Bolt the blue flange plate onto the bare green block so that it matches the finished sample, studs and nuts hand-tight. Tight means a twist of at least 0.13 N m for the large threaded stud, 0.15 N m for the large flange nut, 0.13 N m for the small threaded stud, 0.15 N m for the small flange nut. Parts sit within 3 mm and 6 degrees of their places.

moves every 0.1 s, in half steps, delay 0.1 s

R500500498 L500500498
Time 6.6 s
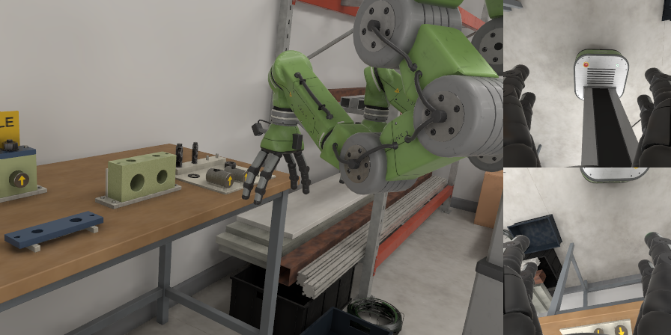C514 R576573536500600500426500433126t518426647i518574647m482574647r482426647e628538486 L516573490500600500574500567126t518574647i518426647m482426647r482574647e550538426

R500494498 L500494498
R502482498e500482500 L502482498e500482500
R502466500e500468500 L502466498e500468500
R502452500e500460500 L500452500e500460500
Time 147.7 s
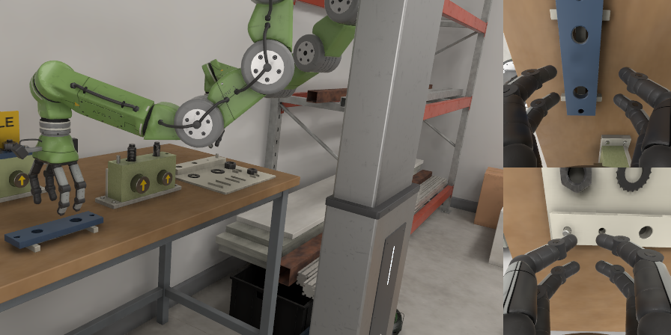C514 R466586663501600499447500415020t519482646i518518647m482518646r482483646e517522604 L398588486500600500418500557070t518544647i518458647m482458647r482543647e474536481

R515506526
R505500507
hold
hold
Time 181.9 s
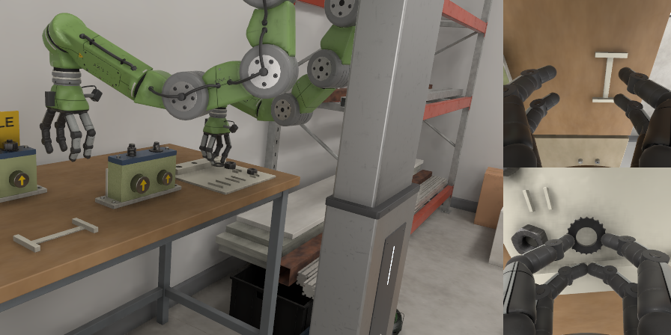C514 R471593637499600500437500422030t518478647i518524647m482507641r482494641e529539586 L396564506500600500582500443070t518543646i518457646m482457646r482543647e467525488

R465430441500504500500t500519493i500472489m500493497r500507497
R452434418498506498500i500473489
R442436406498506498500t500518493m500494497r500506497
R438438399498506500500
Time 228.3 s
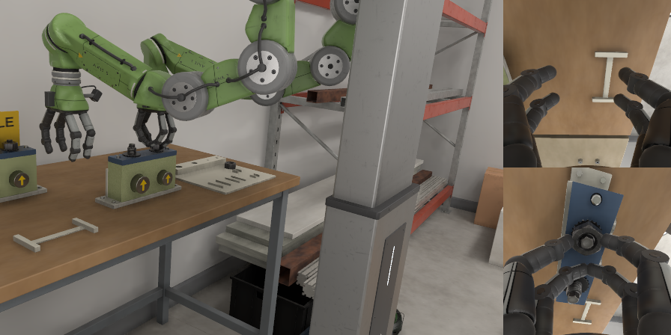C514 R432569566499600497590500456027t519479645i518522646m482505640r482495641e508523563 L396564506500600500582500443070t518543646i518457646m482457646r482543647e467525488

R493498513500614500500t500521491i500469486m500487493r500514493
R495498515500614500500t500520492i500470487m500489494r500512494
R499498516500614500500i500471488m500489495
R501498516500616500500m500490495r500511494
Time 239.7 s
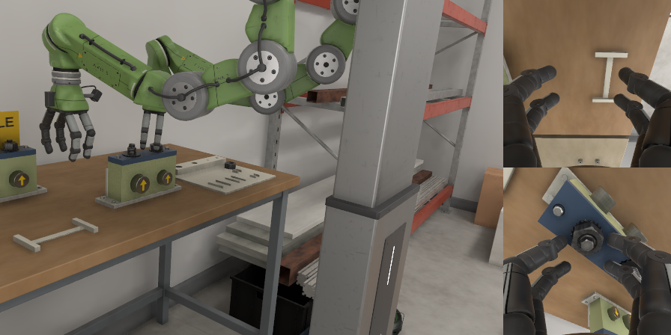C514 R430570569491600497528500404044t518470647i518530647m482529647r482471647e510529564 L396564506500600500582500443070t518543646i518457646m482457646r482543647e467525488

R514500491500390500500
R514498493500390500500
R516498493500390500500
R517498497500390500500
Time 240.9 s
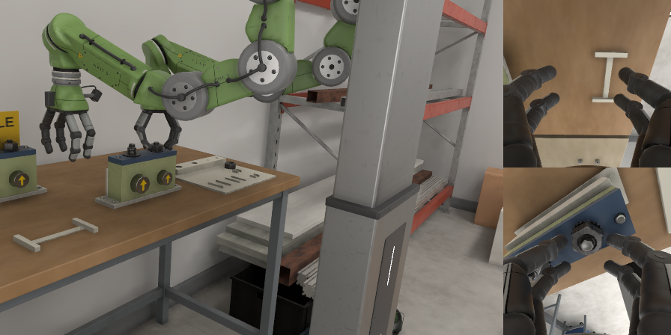C514 R436570566505600491589500545044t518470647i518530647m482529647r482471647e509521564 L396564506500600500582500443070t518543646i518457646m482457646r482543647e467525488

Rt500509500i500491500m500492500r500508500
Rt500504500i500497500m500498500r500502500
Rt500508498i500487497m500488497r500512497
R502500500500502500500t500518493i500474490m500474490r500526490
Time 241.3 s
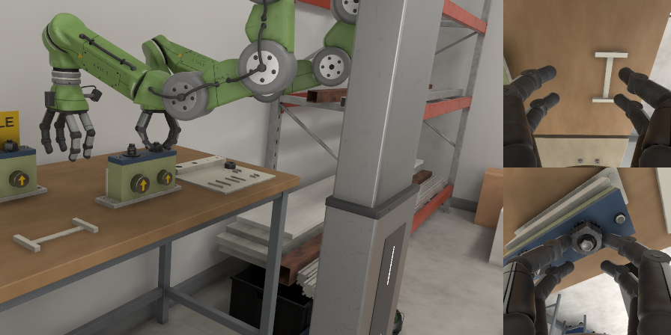C514 R436570566505600491589500545032t518477647i518525647m482524647r482476647e509521564 L396564506500600500582500443070t518543646i518457646m482457646r482543647e467525488

R502498500500504500500t501527487i500462480m500462481r500538481
R502498500500510502500t501528487i500462480
R500498500500528502500t500529487i500461480m500479489r500521489
R496496499500548500500
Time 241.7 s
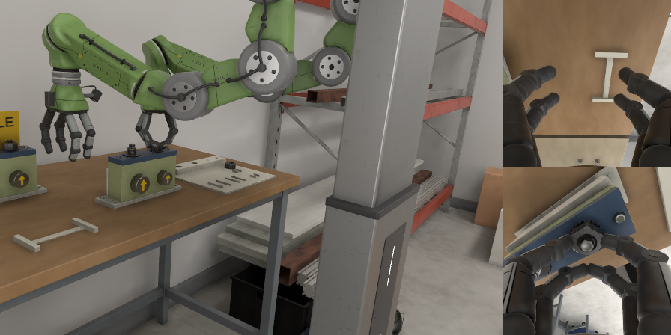C514 R436570566504600491591500542027t519479645i518522646m482505640r482495640e509522564 L396564506500600500582500443070t518543646i518457646m482457646r482543647e467525488

R492498498500578500500
R490498500500602500500t500526488i500462481m500480489r500519489
R489498504500614500500t501524489i500463482m500482490r500517490
R489498506500616500500t501523490i500465484m500484491r500516491
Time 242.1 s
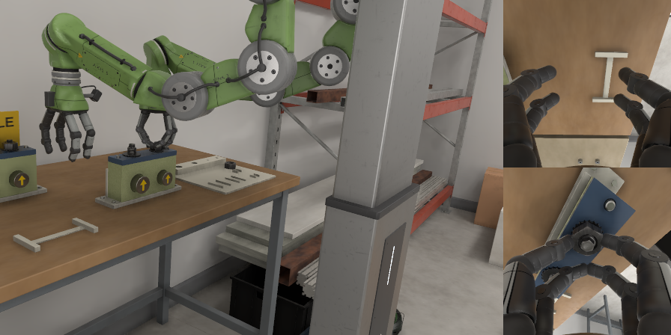C514 R433570566499600490600500490026t518480646i518522646m482505641r482495641e509525564 L396564506500600500582500443070t518543646i518457646m482457646r482543647e467525488

R490498508500616502500t500522491i500467485m500485492r500515492
R492498510500618502500m500486492r500514492
R495498513500618500500t500521492i500468486m500487493r500513493
R497498516500616500500i500469486
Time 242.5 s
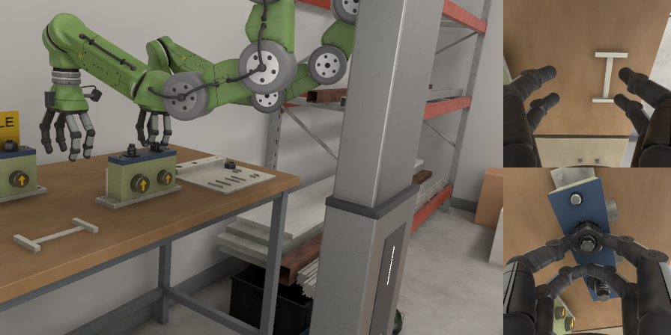C514 R430570567492599494558500418027t518480646i518522646m482505641r482495641e510528564 L396564506500600500582500443070t518543646i518457646m482457646r482543647e467525488

R501498516500616500500t501521492i500469487m500488494r500512494
R505498515500616500500t500520492i500470487r500511494
R507498514500618500500i500471488m500489495r500511495
R509498514500614500500t500519492i500472488m500490495r500510495
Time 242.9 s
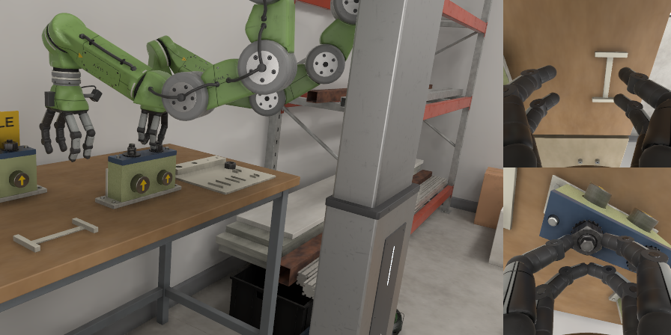C514 R430570571490599502477500403027t518479646i518522646m482505641r482494641e510530564 L396564506500600500582500443070t518543646i518457646m482457646r482543647e467525488

R510498510500598500500t501518493i500473489m500491495r500509495
R509498508500576500500
R507498504500544500500r500509495
Rt500518493m500491496r500509496
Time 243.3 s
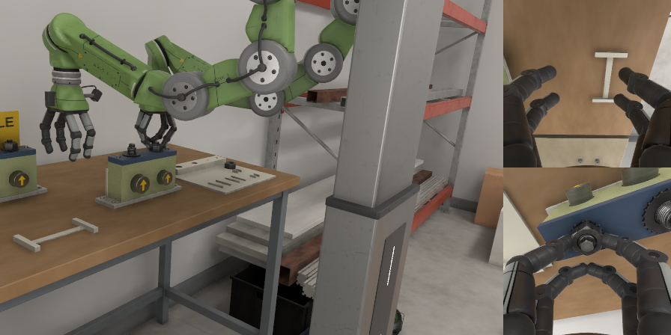C514 R431570573494600508419500442027t518479646i518522646m482505641r482494641e509530563 L396564506500600500582500443070t518543646i518457646m482457646r482543647e467525488

hold
hold
R504498501500504500500t500525488i500464482m500482489r500518489
R504498501500512500500t500528487i500461479m500479487r500521487
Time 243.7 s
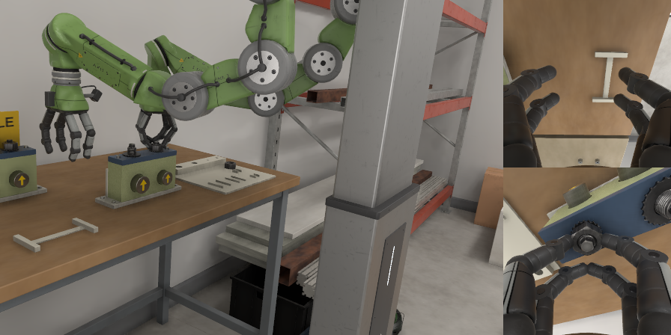C514 R432570573495599509415500447027t518479646i518522646m482505642r482494641e509530563 L396564506500600500582500443070t518543646i518457646m482457646r482543647e467525488

R505498503500526500500t501529486i500459478m500477486r500523486
R507498504500540500500
R507498504500548500500t501529486
R510498502500550502500
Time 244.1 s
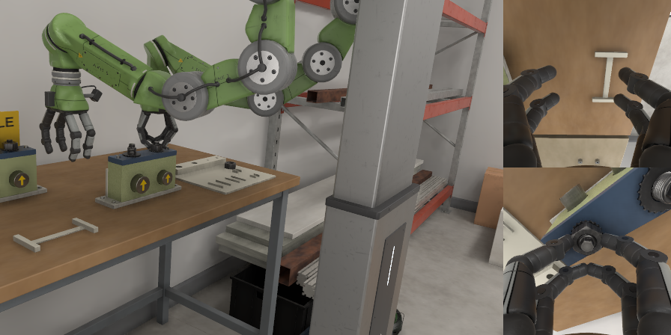C514 R432570574497600510406500467026t518479646i518521646m482505641r482495641e508530563 L396564506500600500582500443070t518543646i518457646m482457646r482543647e467525488

R510498502500550502500
R510498502500548500500
R508498500500548500500
R508500500500550500500
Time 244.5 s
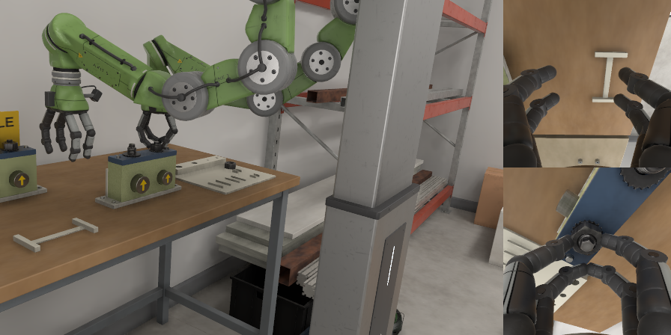C514 R434570574500599510400500501026t518479646i518521646m482505641r482495641e508530563 L396564506500600500582500443070t518543646i518457646m482457646r482543647e467525488

R508498500500550500500
R508498500500550500500
R509498498500550500500
R509498498500552500500
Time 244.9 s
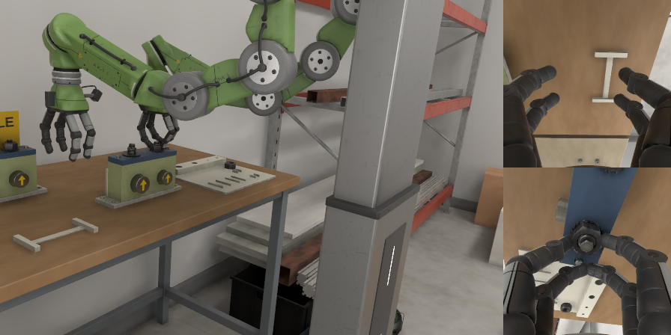C514 R435570574504599510406500535027t517479646i518521646m482505641r482495641e507530563 L396564506500600500582500443070t518543646i518457646m482457646r482543647e467525488

R509500498500552500500
R509498498500550502500
R509498498500552502500
R507500495500548500500
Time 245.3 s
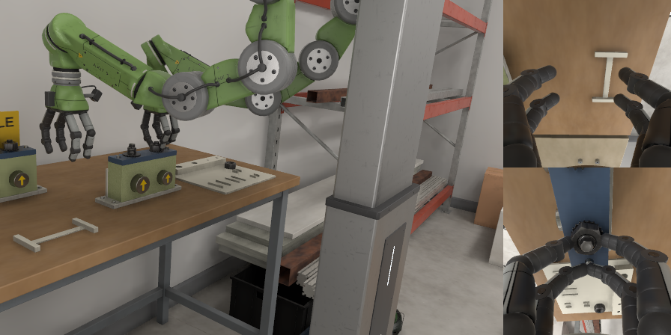C514 R437570573506600508424500565027t517479646i518522646m482505641r482495641e507530563 L396564506500600500582500443070t518543646i518457646m482457646r482543647e467525488

R505500497500532500500
hold
hold
hold
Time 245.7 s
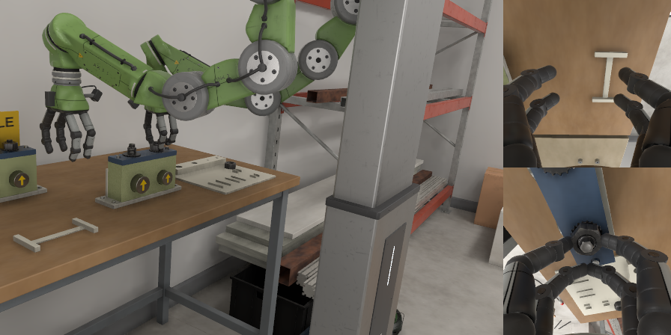C514 R437570572507600507436499577028t516478647i518522646m482505641r482495641e506530563 L396564506500600500582500443070t518543646i518457646m482457646r482543647e467525488

hold
Rt502521492i499471488m500485492r500515492 L502498500
R504498501500506500500t500505498i500493498m500496498r500504498
Rt500499500i500501500m500501500r500499500
Rt500499500i500501500m500501500r500499500
Rt501499500i500501500m500501500r500499500
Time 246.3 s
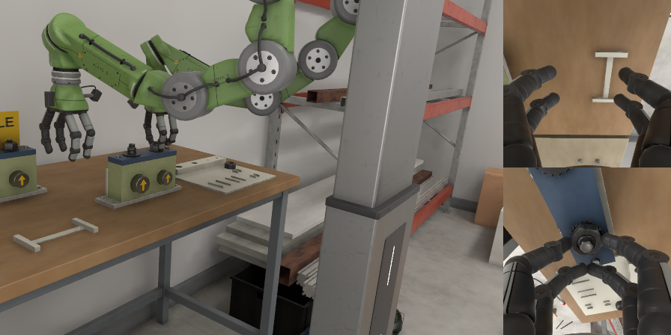C514 R437570572507600506438500578032t516476647i518524647m482507642r482493642e506530563 L396564506500600500582500443070t518543646i518457646m482457646r482543647e467525488

R504496501t501499500i500502500m500502500r500498500
R504476501t501494500i500506500m500511502r500489502
R505456505500496500500t502489500i500511500m500520504r500480504
R516456528498482500500t502492500i500508500m500520504r500480504
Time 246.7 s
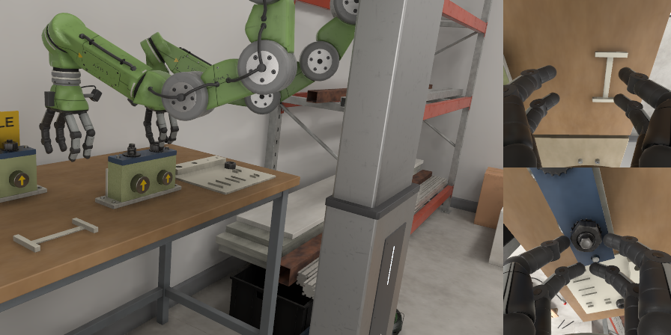C514 R437567573507600506438500578041t517471647i518528647m482513643r482487643e506529563 L396564506500600500582500443070t518543646i518457646m482457646r482543647e467525488

R533472554498464502500t501498500i500503500m500515503r500486503
R549500584498446502500m500508501r500492501
R557524604498432502500i500499500
R562538611498426502500m500502500
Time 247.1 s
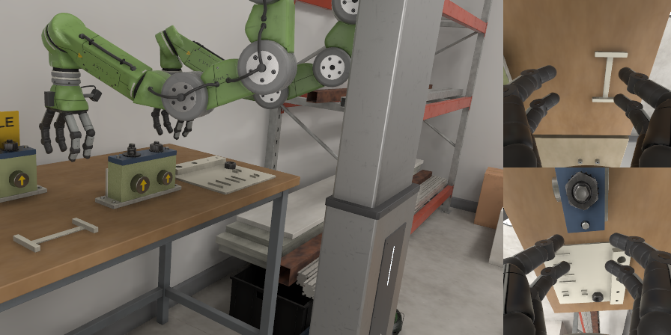C514 R445564586504600507417500556051t518467647i518533647m482531647r482469646e512526567 L396564506500600500582500443070t518543646i518457646m482457646r482543647e467525488

R562544611498424502500
R560548611498424500500
R560546611498424500500
R560546611498424500500
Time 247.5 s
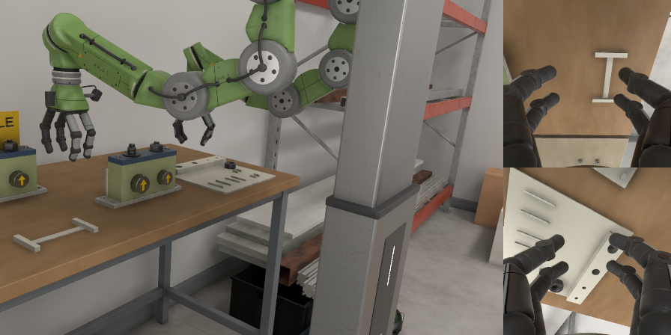C514 R457574610500600505400500503050t518467647i518533647m482532647r482468646e524532574 L396564506500600500582500443070t518543646i518457646m482457646r482543647e467525488

R560546611498424500500
R560544611498424500500
R560546611498424498500
R559544607498426498500
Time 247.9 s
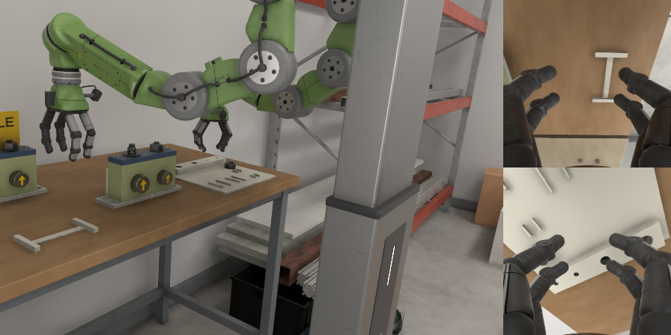C514 R470584633498600501414499449050t518467647i518533647m482532647r482468646e530533582 L396564506500600500582500443070t518543646i518457646m482457646r482543647e467525488

R552540599500432498500
R541530578500448498500
R528520551500464498500
R515508524502482498500
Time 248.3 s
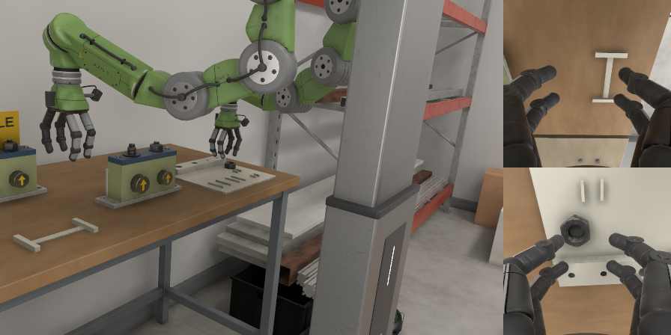C514 R480592652500600499444499417050t518467647i518533647m482532647r482468646e530531593 L396564506500600500582500443070t518543646i518457646m482457646r482543647e467525488

hold
R502498498502500500500
hold
hold
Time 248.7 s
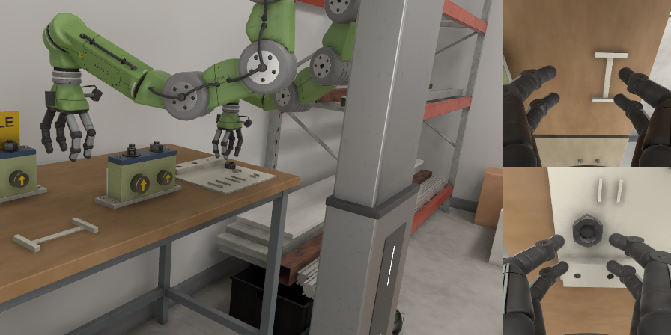C514 R481593654500600500448500414050t518467647i518533647m482532647r482468646e530531594 L396564506500600500582500443070t518543646i518457646m482457646r482543647e467525488

hold
hold
R500498498
R500498498
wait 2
R500514498500502500500
R500530498
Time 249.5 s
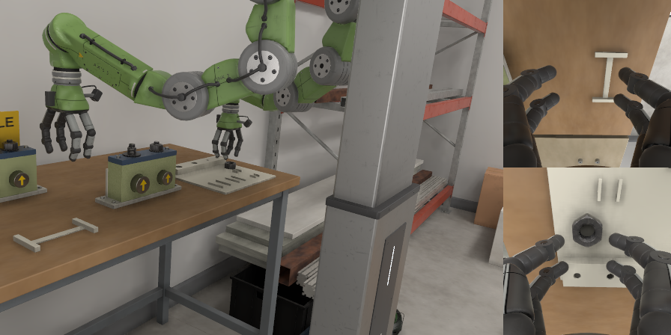C514 R481593654500600500448500415050t518467647i518533647m482532647r482468646e530531594 L396564506500600500582500443070t518543646i518457646m482457646r482543647e467525488

R502536498
R502530498
R502518498502502500500
hold
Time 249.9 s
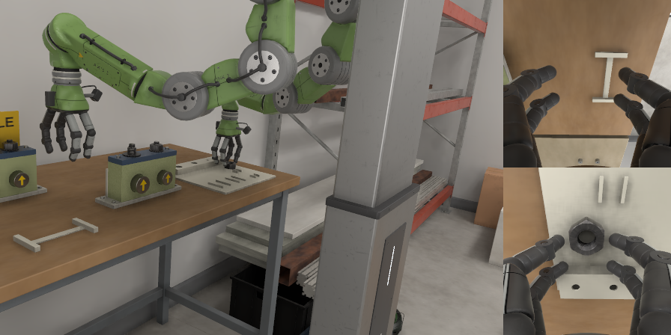C514 R481599654500600500447500415050t518467647i518533647m482532647r482468646e530532594 L396564506500600500582500443070t518543646i518457646m482457646r482543647e467525488

hold
hold
hold
Rt500504499i500497500m500497500r500502500
Rt500510499i500491500m500492500r500508500
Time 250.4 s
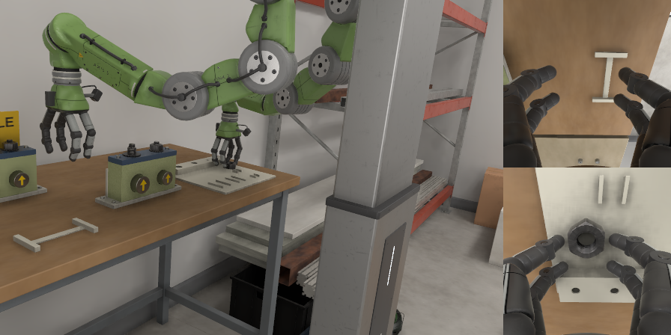C514 R481600654500600500447500415050t518467647i518533647m482532647r482468646e530532594 L396564506500600500582500443070t518543646i518457646m482457646r482543647e467525488

Rt500503500i500498500m500498500r500501500
Rt500508498i500488497m500488497r500512497
Rt500517494i500475491m500475491r500525491
Rt500528489i500461482m500462483r500538483
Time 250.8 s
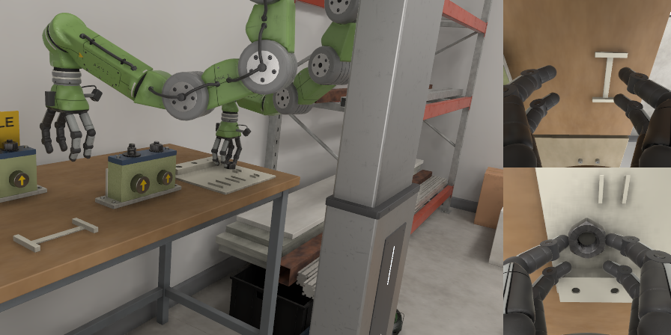C514 R481600654500600500447500415038t518474646i518527646m482526646r482473646e530532594 L396564506500600500582500443070t518543646i518457646m482457646r482543647e467525488

Rt500528488i500462482
Rt500530488i500460481m500482491r500518492
Rt500528488i500462482m500484492r500516493
Rt500526490i500463484m500486494r500514494
Rt500523491i500466486m500488495r500512495
Rt500522493i500468488m500490496r500509496
Rt500520493i500470489m500492496r500507497
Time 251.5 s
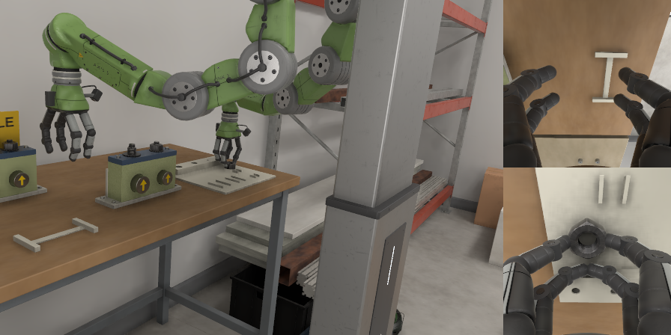C514 R481600654500600500447500415033t518476646i518525646m482505641r482494641e530532594 L396564506500600500582500443070t518543646i518457646m482457646r482543647e467525488

R502486498i500469488m500491495r500509495
R502468498t500521492i500468487
R496448491500490500500
R489438475500470500500
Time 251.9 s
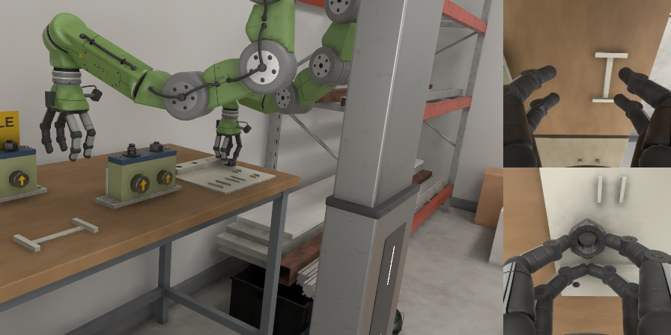C514 R481596654500600500447500415033t518476646i518526646m482505641r482494641e530532594 L396564506500600500582500443070t518543646i518457646m482457646r482543647e467525488

R477440454500444500500
R464450431498416498500
R455458415498398498500
R454460410498392500500
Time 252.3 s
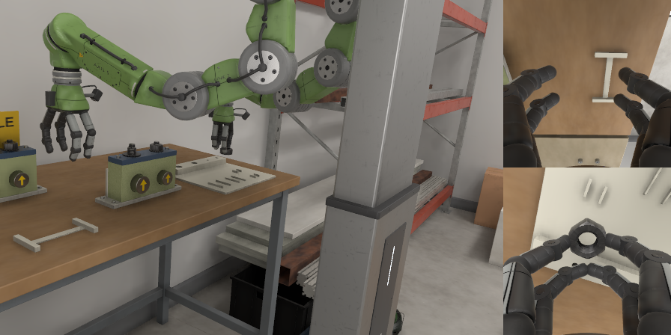C514 R475585643500600500492500400033t518476646i518526646m482505641r482494640e530530589 L396564506500600500582500443070t518543646i518457646m482457646r482543647e467525488

R454460410498392500500
R454462410500392500500
R456462411498392500500
R456460411498390500500
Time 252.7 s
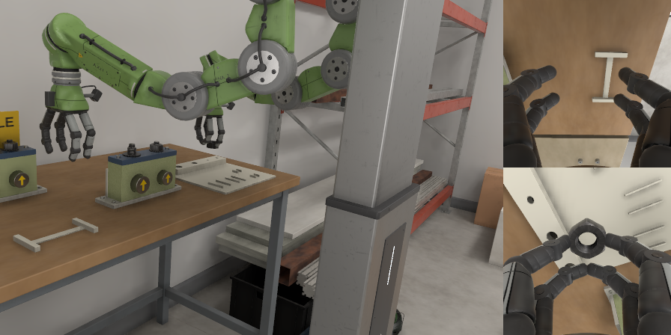C514 R464577624500600501566501425033t518476646i518526646m482505641r482494640e528527582 L396564506500600500582500443070t518543646i518457646m482457646r482543647e467525488

R455460413498392500500
R455460413498392500500
R453460412500392500500
R455460413500392500500
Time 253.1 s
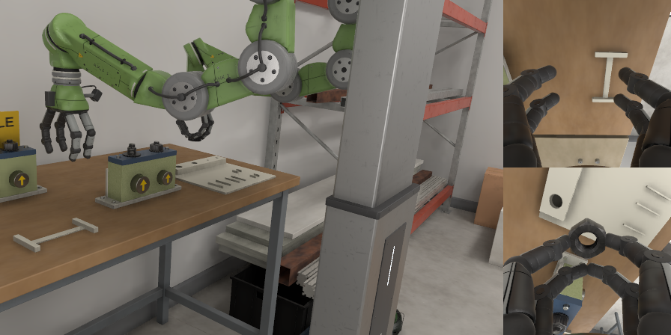C514 R454569605500600500600500495033t518476646i518526646m482505641r482494640e524521576 L396564506500600500582500443070t518543646i518457646m482457646r482543647e467525488

R455462413498392500500
R455462413498392502500
R456468411498392502500
R454474410498392502500
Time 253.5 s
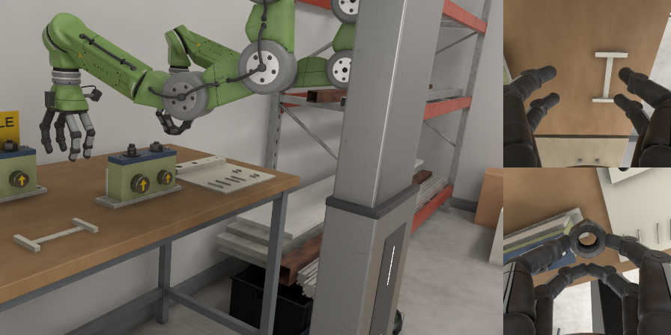C514 R443561587500600500573499568033t518476646i518526646m482505641r482494640e518514570 L396564506500600500582500443070t518543646i518457646m482457646r482543647e467525488

R454480410498392500500
R454486408500392500500
R454492408500394502500
R456494411498398502500
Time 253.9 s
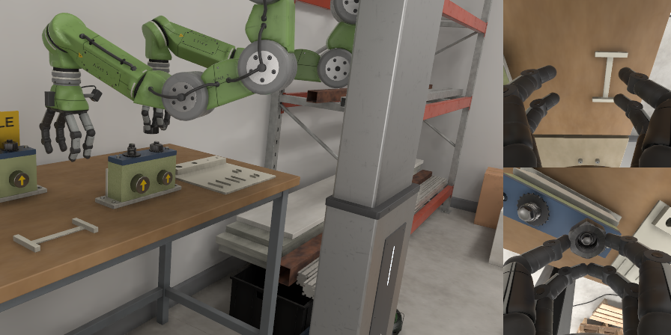C514 R433558567501600501502499600033t518476646i518526646m482505641r482494640e510506563 L396564506500600500582500443070t518543646i518457646m482457646r482543647e467525488

R465498427498414502500
R476504450498438502500
R487506473497464503500
hold
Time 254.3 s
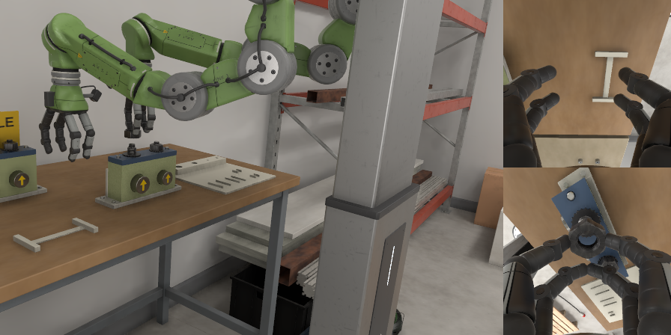C514 R425559553502600500448500586033t518476646i518526646m482505641r482494640e502501557 L396564506500600500582500443070t518543646i518457646m482457646r482543647e467525488

R502500500500498502500
hold
hold
R505508503500500502500
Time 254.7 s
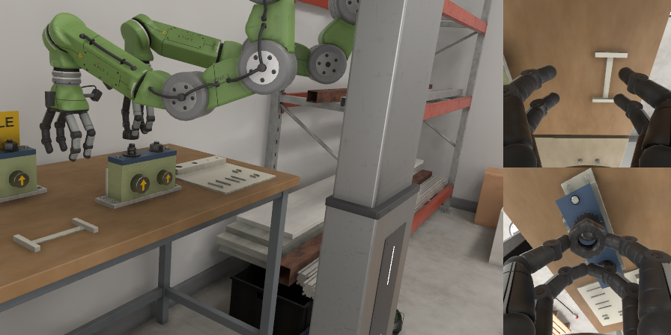C514 R425559553501600500446500584033t518476646i518526646m482505641r482494640e502501557 L396564506500600500582500443070t518543646i518457646m482457646r482543647e468525488

R509518506
R507520506
R505518503
R504518501
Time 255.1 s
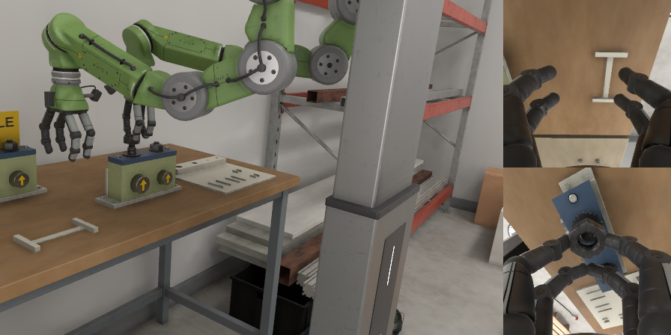C514 R425563554500600500446500584033t518476646i518526646m482505641r482494640e503503557 L396564506500600500582500443070t518543646i518457646m482457646r482543647e467525488

R504514501
R502506500
hold
hold
